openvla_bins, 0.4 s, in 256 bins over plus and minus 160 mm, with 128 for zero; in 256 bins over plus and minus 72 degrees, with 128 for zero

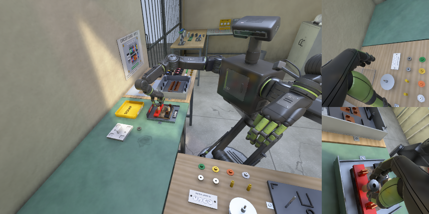R -21 -21 1083, 9 82 57, 84 -37 40, 23, tips 15 28 124, 24 66 125, 6 66 125, -10 43 56, -22 42 51. L 327 78 475, 8 81 58, 93 -27 25, 96, tips 15 12 123, 21 -106 124, 4 -106 125, -13 -107 122, -28 -104 102. Base. Camera 1537, -8 -81 -58

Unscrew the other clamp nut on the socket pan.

128 127 129 135 191 173 95 128 119 129 127 135 129 128 135 129 128 127 130 128 128 128 128 128 128 128 128 128 255 128 128 128 128 128 128 128 128 128 128 128 128 128 128 128 128 128 128
